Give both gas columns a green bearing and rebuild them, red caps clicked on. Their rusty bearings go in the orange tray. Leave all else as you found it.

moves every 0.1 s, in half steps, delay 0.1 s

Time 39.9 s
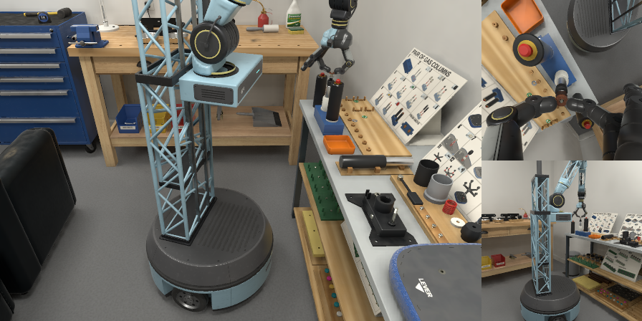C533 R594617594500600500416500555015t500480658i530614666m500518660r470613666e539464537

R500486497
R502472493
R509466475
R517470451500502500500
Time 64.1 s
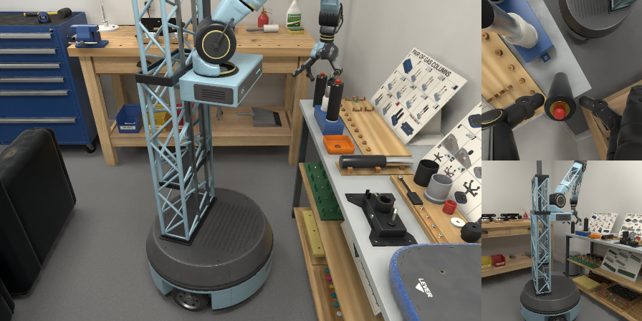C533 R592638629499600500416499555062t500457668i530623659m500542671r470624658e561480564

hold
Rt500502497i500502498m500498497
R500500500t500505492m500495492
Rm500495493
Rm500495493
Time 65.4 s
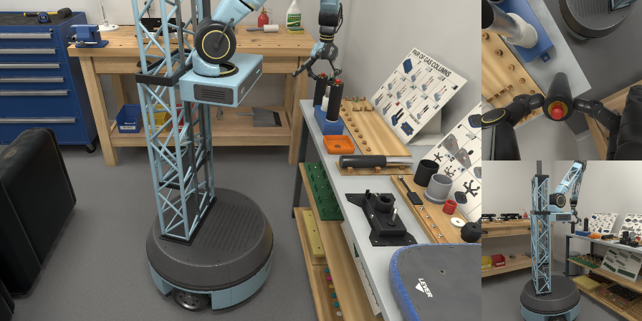C533 R592638630499600500416499555047t500458666i530622660m500529660r470624658e560479564

Ri500493505m500482491r500491507
Rt500513493i500494504m500480491r500493505
Rt500513493i500497502r500495504
Rt500513494i500499500r500498501
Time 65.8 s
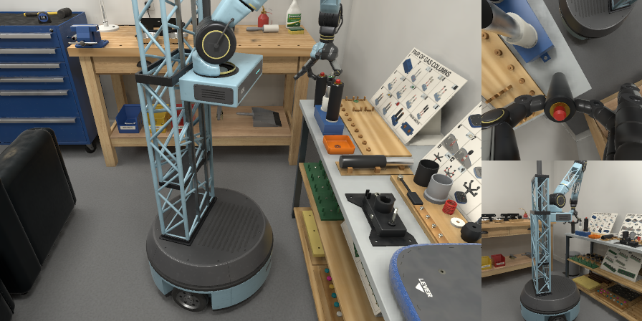C533 R592639629499600500416499555043t500463661i530609669m500529659r470611668e561480564

hold
hold
Rt500512495i500504497m500480491r500496502
Rr500494504
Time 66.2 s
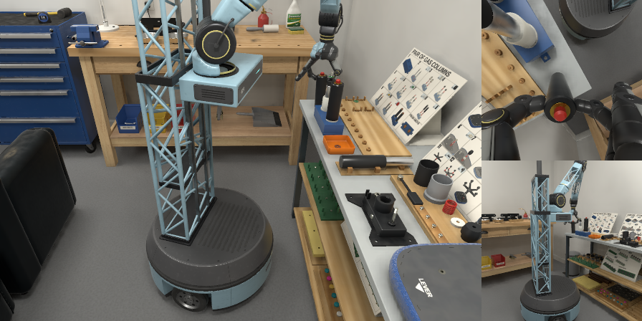C533 R592639630499600500416499555043t500463660i530603674m500529659r470607670e561480564

R500496500
Rr500495502
Rt500512496r500499500
Rr500499500
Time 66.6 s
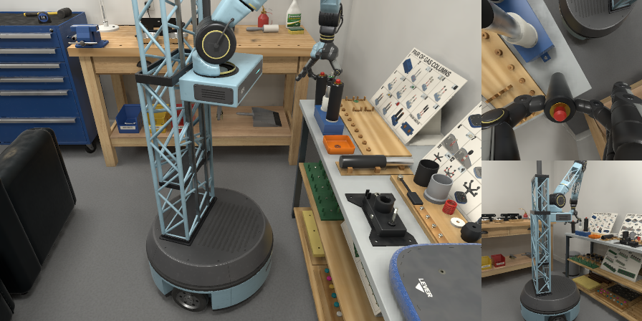C533 R592638630499600500416499555043t500462660i530602674m500529659r470601674e561480564

Rm500480490r500496502
R499488498
R499472498
R499444493
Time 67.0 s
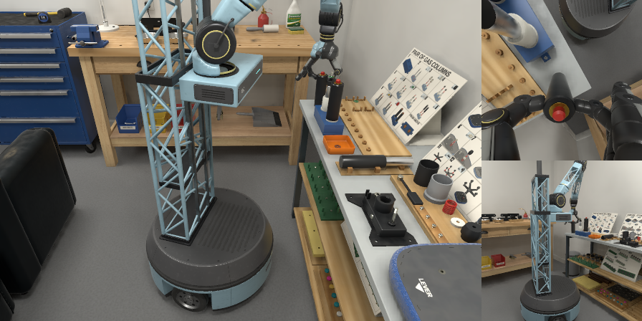C533 R592636629499600500416499555043t500462661i530602674m500528658r470597676e559478563

R499412486
R500392477
R499388470
R501390466
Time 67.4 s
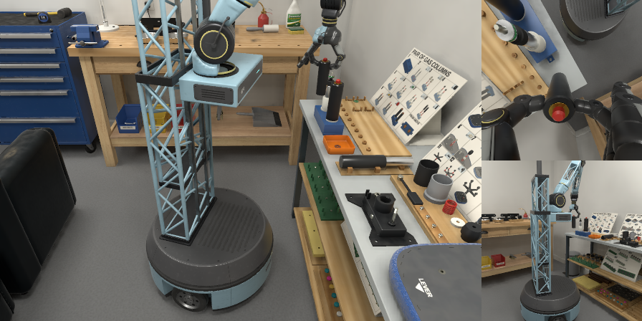C533 R592616625500600500416500555043t500462661i530602674m500528658r470597676e546468553

R502390460
R501390453
R499394447
R500400439
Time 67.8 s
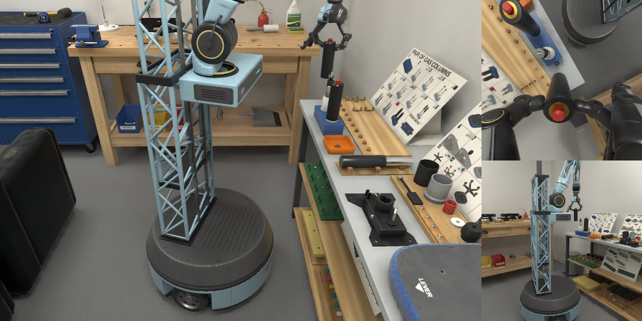C533 R593596617500600501416500555043t500462661i530602674m500528658r470597676e533460547

R501408430
R502430425
R503458426
R503486439
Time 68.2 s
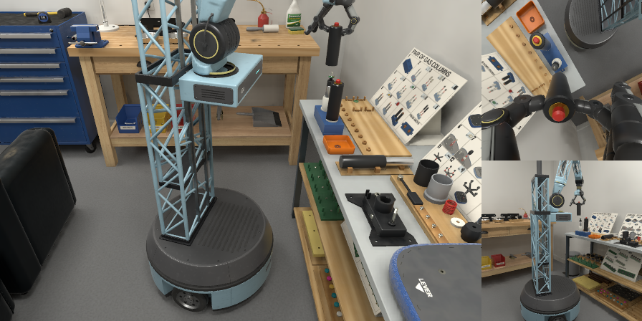C533 R593579603500600501416500555043t500462661i530602674m500528658r470597676e513453544

R501508456
R499514476t500513496i500506496m500480490r500499500
R500508490
hold
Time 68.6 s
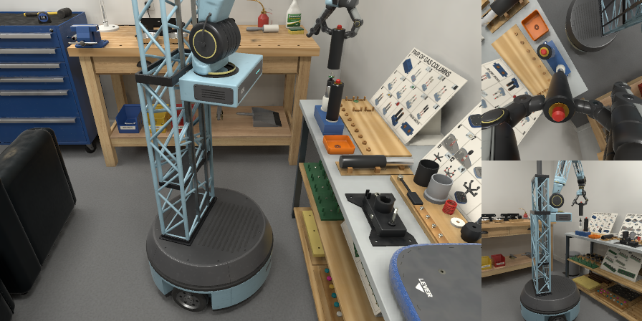C533 R593581595499600500416499555043t500461661i530602674m500527658r470596676e509452543

R500498500499500498500m500481490r500499500
hold
hold
hold
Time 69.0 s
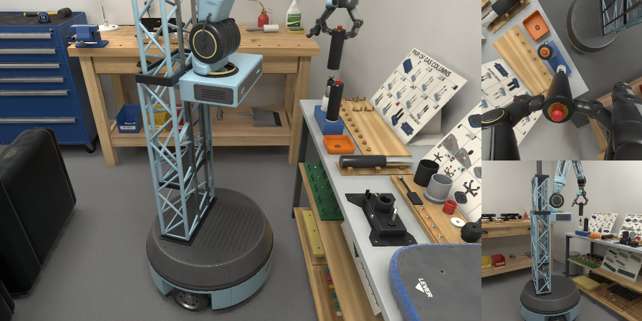C533 R593581595500600500416500555043t500461662i530603674m500527657r470595676e509452543

hold
hold
hold
R498516501
R498538501
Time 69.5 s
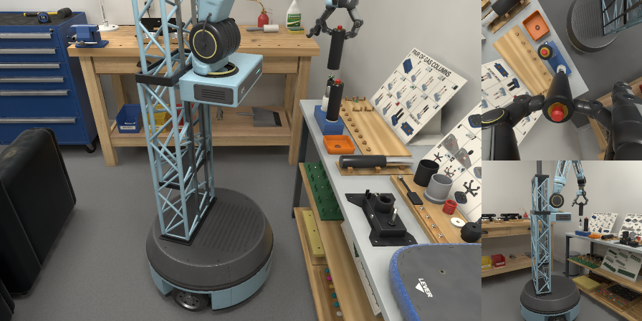C533 R593581595500600500416500555043t500461662i530603674m500527657r470595676e509452543

R498566501
R497584500
R498594501
R500592500
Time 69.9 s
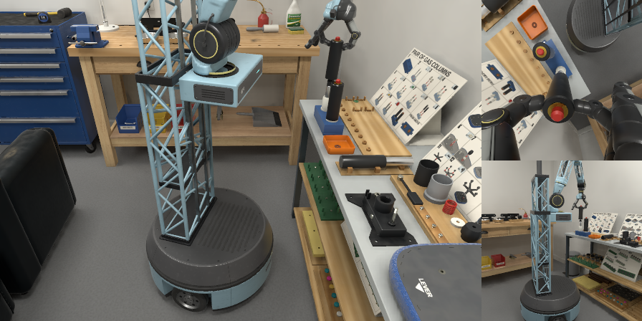C533 R593594595500600500416500555043t500461662i530603674m500527657r470595676e519455540

R500574500
R497548500
R497520500
hold
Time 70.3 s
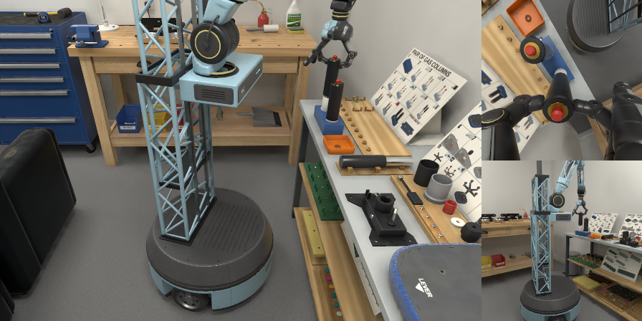C533 R593610595500600500416500555043t500461662i530603674m500527657r470595676e532460539

hold
hold
hold
R500502500499500498500
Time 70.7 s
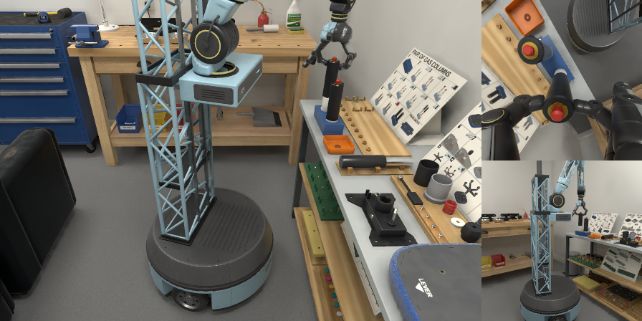C533 R593611595500600500416500555043t500461662i530603674m500527657r470595676e532461539

R500506500497500500500
R500512500
R500518500
R499524498m500481490
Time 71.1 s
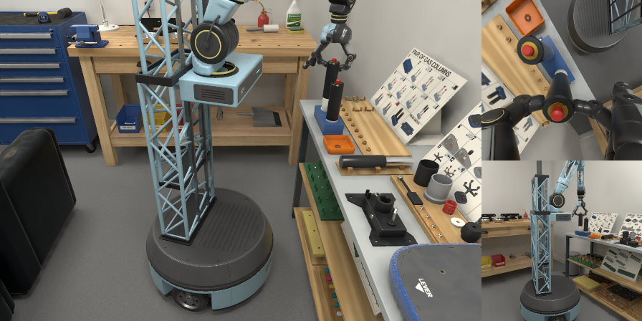C533 R593613595500600499416501555043t500461662i530603674m500527657r470595676e534461540

R499528498
R500528500
R498526501
R500514500
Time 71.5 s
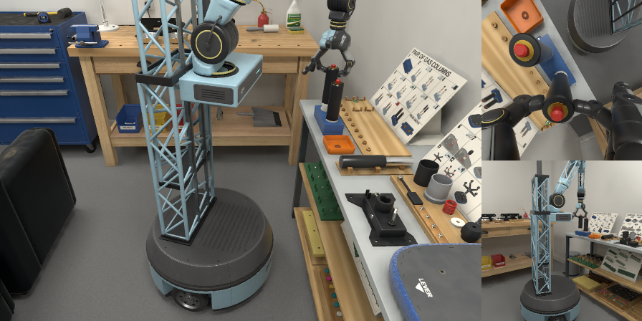C533 R593619595500600499416501555043t500461662i530603674m500527657r470595676e539464541

hold
hold
hold
hold
R497500500
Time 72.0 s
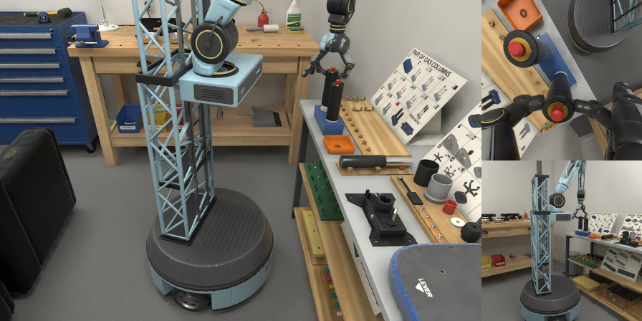C533 R593621595500600499416501555043t500461662i530603674m500527657r470595676e540465541

R497502500
R498504501
R498506501
R500508500
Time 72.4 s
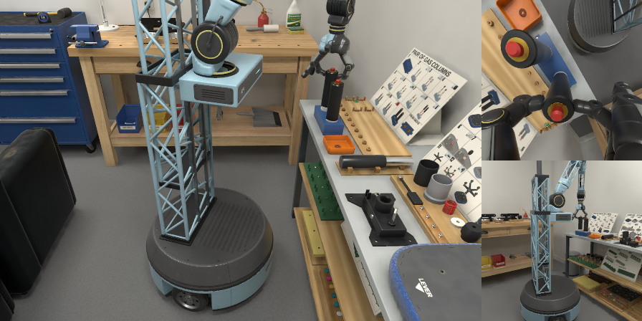C533 R593622595500600499416501555043t500461662i530603674m500527657r470595676e541465541

R499508498
R499508498
R499506498
R500506500
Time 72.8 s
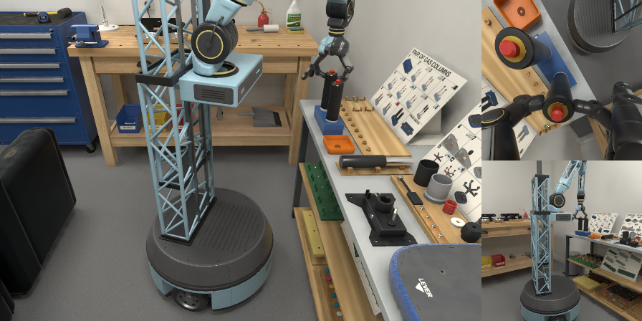C533 R593625595500600499416501555043t500461662i530603674m500527657r470595676e543466542

R500506500
hold
hold
hold
R500504500t500507498i500503498m500490496
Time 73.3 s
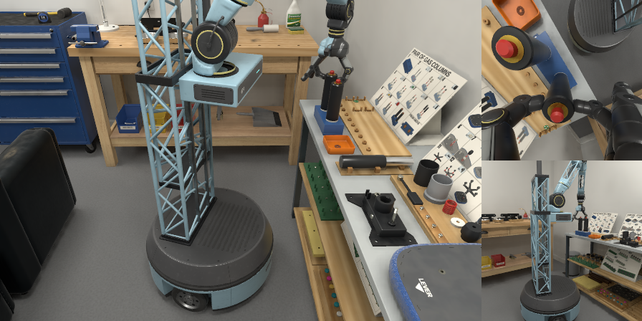C533 R593626595500600499416501555043t500461661i530603674m500527657r470595676e543466542

Rt500500501i500501500m500499500
R500504500t500499501m500500501
Rt500499502
Rt500499502m500501500
Rt500499503r500502499
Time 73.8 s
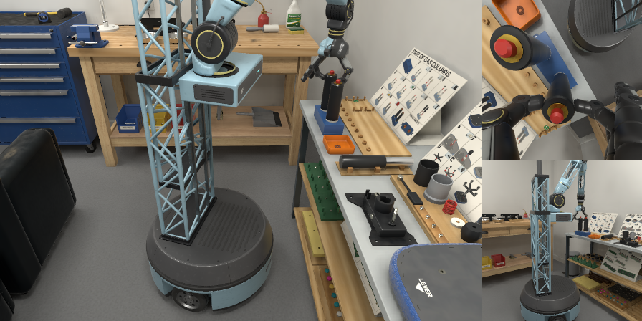C533 R593626595500600499416501555047t500459663i530603673m500528658r470595676e544467542

Rt500494507i500505497m500506505r500507497
Rt500494509i500513491m500513514r500516491
Rt500496506i500511492m500513513r500517490
R500498500t500498503i500513490m500507507r500516490
R500488500t500503498i500511491r500513491
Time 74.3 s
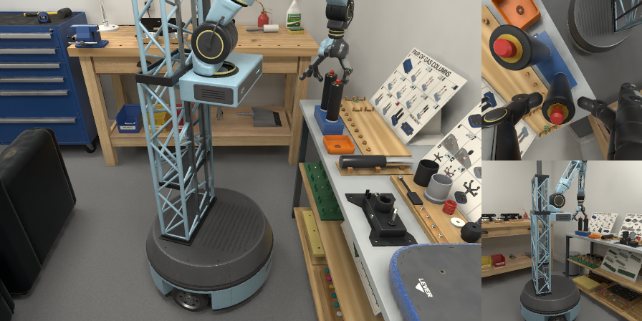C533 R593626595500600499416501555066t500452672i530612668m500542670r470610667e544467542

R502478499t500503497m500499500r500511492
R502466499t500504496r500507494
R502462496501500502500i500505496r500504496
R502464499t500502498
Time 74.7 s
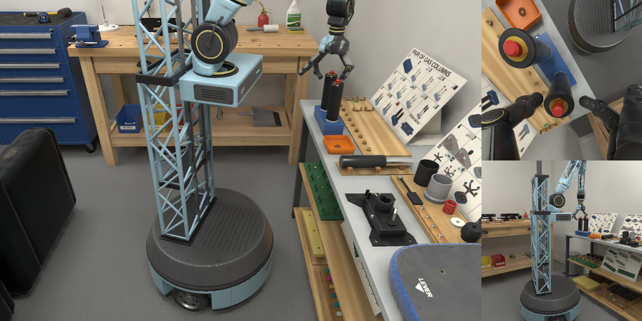C533 R593621595500600499416501555064t500455670i530619662m500542671r470623659e539464541

R502472499i500505496
Ri500503497r500503497
R502496499502500499500r500503497
Ri500502498r500503497
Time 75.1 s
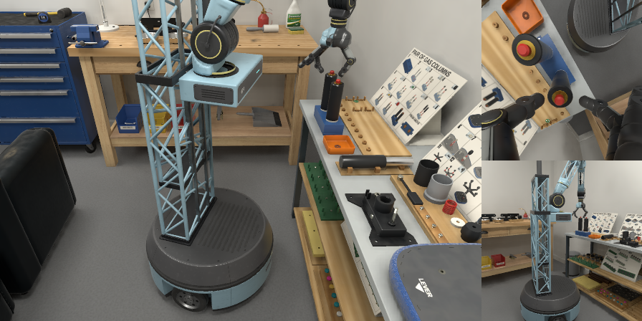C533 R593616595500600499416500555062t500457668i530623659m500542671r470619662e536463540

Ri500504497r500503497
Rt500501497i500503497m500498497r500507494
R500498500t500505492m500495492
hold
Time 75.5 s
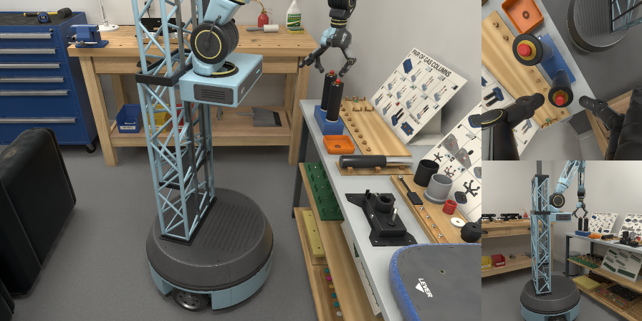C533 R593616595500600500416500555059t500458667i530624657m500540669r470619662e536462540

R499500498m500495493
Rt500501497m500495496
Rm500495497
Rt500501498m500496499
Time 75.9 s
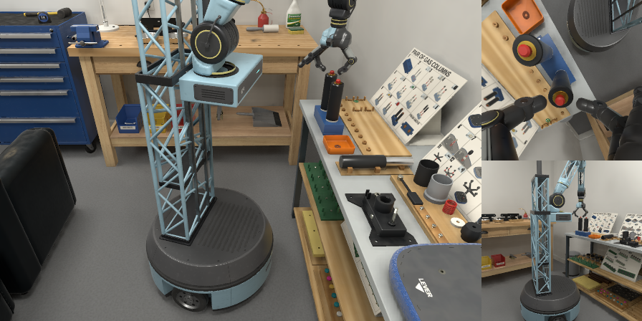C533 R593616595500600500416500555048t500463660i530625657m500534661r470623658e536462539

Rt500502499m500495500
Rt500504500m500495500
Rm500495500
Rt500503500m500495500
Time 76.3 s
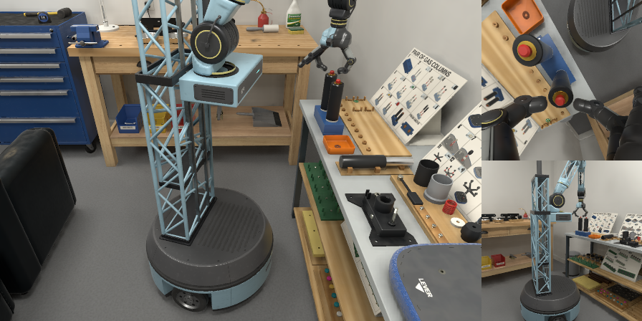C533 R593616595500600500416500555040t500465658i530625657m500528660r470623658e536462539

Rt500504500m500495500
Rt500506500m500495500
Rm500495500
Rt500505500m500495500
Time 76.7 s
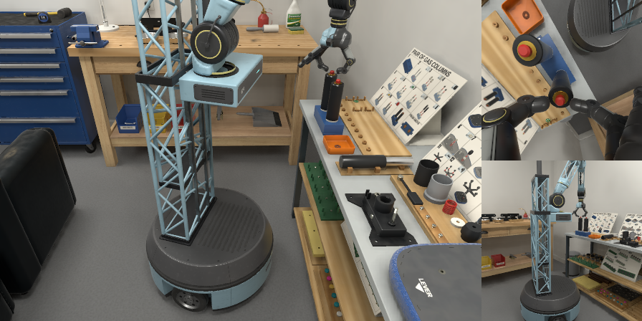C533 R593616595500600500416500555029t500470658i530625657m500522660r470623658e536462539

Rt500504500m500495500
Rt500504500m500495500
Rt500505499m500495500
Rt500505499m500495500
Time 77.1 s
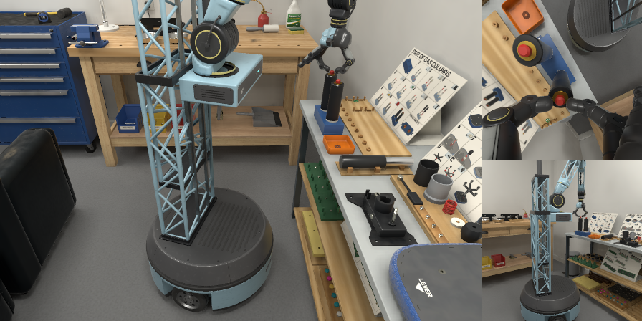C533 R593616595500600500416500555020t500474658i530625657m500517660r470623658e536462539

Rt500505499m500495500
Rt500505500m500495500
Rt500505500m500501500
Rt500500499m500498499
